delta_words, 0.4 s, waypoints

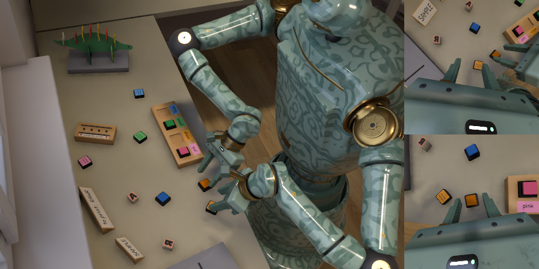R 86 1103 768, -47 82 -32, -56 0 83, 48. L 108 1029 643, -53 82 23, 42 1 91, 49. Base. Camera 1147, 5 76 64, 100 -6 0

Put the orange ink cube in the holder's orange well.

R left 4 down 25 near 7 L right 0 B500500500
